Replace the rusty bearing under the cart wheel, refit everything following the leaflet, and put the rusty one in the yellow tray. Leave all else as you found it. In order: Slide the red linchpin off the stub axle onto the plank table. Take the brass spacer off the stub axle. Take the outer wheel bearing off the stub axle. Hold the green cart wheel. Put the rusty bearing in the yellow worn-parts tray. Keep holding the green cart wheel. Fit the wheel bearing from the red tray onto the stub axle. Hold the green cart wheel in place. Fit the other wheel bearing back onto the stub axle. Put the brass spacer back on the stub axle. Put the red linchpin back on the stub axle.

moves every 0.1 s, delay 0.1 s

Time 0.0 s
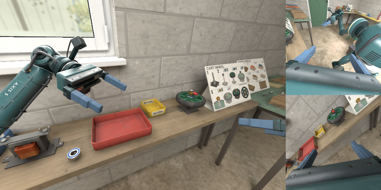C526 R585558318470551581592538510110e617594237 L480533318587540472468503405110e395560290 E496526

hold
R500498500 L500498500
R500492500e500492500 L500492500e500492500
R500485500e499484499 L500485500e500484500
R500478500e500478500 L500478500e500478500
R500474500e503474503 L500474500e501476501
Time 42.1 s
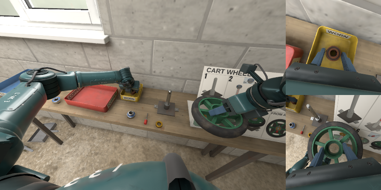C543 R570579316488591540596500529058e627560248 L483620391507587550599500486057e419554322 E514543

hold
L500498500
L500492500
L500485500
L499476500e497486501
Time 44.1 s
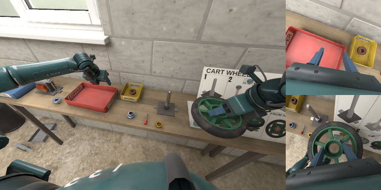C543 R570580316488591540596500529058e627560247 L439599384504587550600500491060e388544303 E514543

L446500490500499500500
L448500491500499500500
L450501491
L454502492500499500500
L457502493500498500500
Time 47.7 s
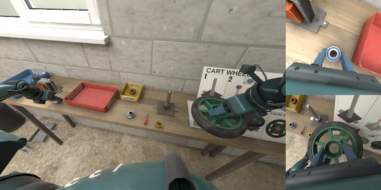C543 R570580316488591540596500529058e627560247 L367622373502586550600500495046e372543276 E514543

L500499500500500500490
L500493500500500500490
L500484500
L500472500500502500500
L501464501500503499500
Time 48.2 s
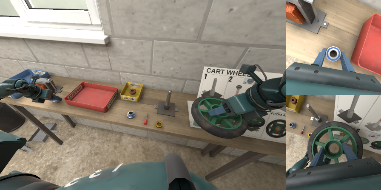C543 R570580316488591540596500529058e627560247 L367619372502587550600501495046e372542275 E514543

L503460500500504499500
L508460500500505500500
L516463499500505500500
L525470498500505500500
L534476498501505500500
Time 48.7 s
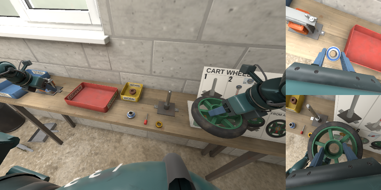C543 R570580316488591540596500529058e627560247 L370599372506587549599500487046e370540270 E514543

L541481497500505499500
L542485496500505499500
L540488497500505500500
L539491497500505500500
L542492497500505499500
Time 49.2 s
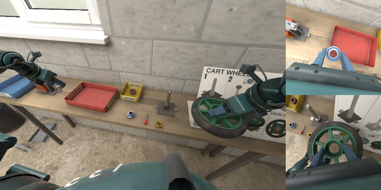C543 R570580316488591540596500529058e627560247 L390589370510587549598501479046e370539270 E514543

L545493496500505499500
L547494495500505500500
L550495495500506500500
L551496496500505499500
Re500500500 L554497495500505499500e509499523
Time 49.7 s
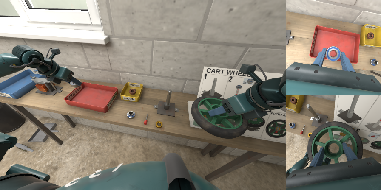C543 R570580316488591540596500529058e627560247 L414586369515587548595501470046e371540275 E514543

L555499495500505500500
L551498496500505500500
L549501495499505500500
L547499495500505500500
L549499495500506500500
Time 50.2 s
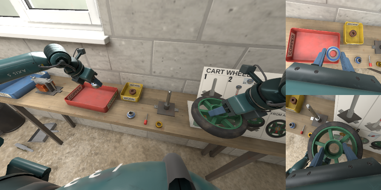C543 R570580316488591540596500529058e627560247 L442585366519587546592500462046e377540289 E514543

L550499495500505500500e521498531
L553500495500505500500e526497533
L554498496501505500500e529498532
L554498495500505499500e532499532
L551498495500505500500e533498529
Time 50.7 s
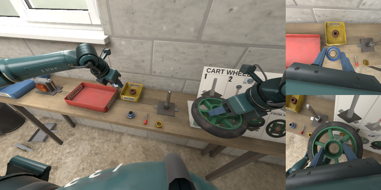C543 R570579316488591540596500529058e627560248 L470585364523587544588500453046e390540305 E514543

L549498496500505500500
L546497496501505500500
L543497496501505500500
L540496496500505499500
L538496497500505499500
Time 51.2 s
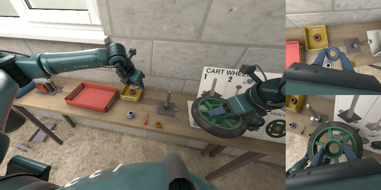C543 R570580316488591540596500529058e627560247 L496584362527587542584501445046e408540319 E514543

L541495497500505500500e535496514
L545494496501505500500e538493513
L545495496501504500500
L540499496501503500500
L535500497
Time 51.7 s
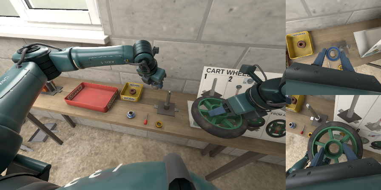C543 R570580316488591540596500529058e627560248 L519582360530587539579500438046e427538326 E514543

L530503497
L525503498
L521503498
L512501499
hold
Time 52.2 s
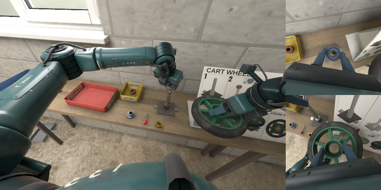C543 R570579316488591540596500529058e627560248 L534583359531587539578500437046e442538328 E514543

hold
hold
hold
hold
L500505499
L500510499
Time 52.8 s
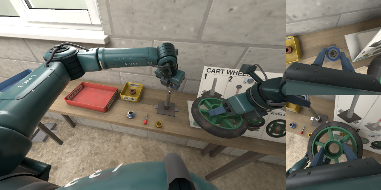C543 R570579316488591540596500529058e627560248 L535584359531587539578500437046e443539328 E514543

L500512499
L500513499
L500523499
L500533499
L500538499500501500500
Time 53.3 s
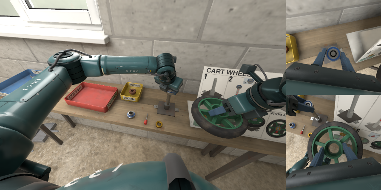C543 R570579316488591540596500529058e627560248 L535593359531587539578500437046e443542328 E514543

L500537498
L500530498e500514498
L500522498e502507499
L500515498e501506499
L500511498e501507499
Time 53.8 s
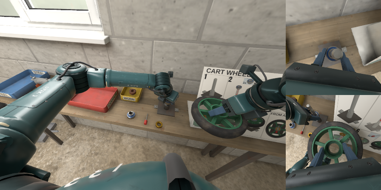C543 R570580316488591540596500529058e627560247 L535610359531586539578501437046e444551327 E514543

Le501502500
hold
L500501498499500500500
hold
L500502498499500500519
hold
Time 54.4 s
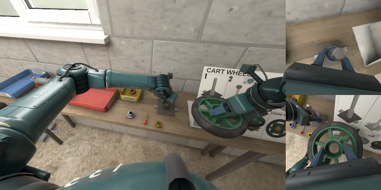C543 R570579316488591540596500529058e627560248 L535611359532586539578500437046e444552327 E514543

hold
hold
hold
hold
L499498499
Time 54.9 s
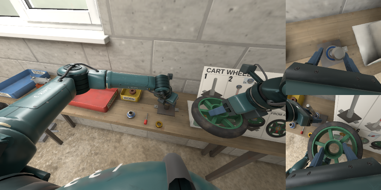C543 R570579316488591540596500529058e627560248 L536612358531587539578500437065e444552327 E514543

L494495493
L488491485
L482484479499498501500
R498497499 L477478476498495501485
R491497501 L470478481498492501500
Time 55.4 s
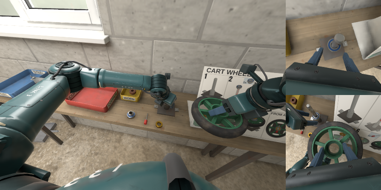C543 R570579316488591540596500529058e627560248 L530606352530587539579500439065e439550327 E514543

R481497504 L462484488498490502500
R468497508 L454491496497490502500
R458497511 L449497501497490502500
R451497512501500501500 L447501502497490502500
R449497513 L447502502497490501500e458496484
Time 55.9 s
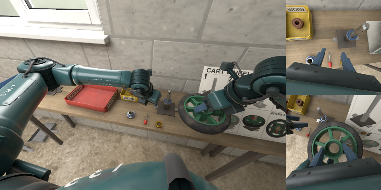C543 R555579320488591540596500529058e620563261 L507601348521589540588500453050e422546324 E514543

R453496516 L452508500497492501500e462497483
R459496521 L458514498498495501500
R471497527 L470517496499497501500
R480497533 L480515496
R492497539 L490510497
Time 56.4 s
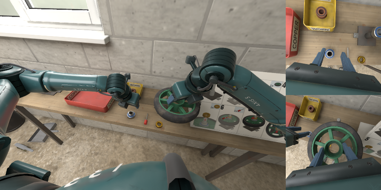C543 R534579332488591540596500529058e602563281 L486607348516591539593500463050e404547316 E514543

R500497544
R507497547
R510497544
R509497534501500500500
R506496524
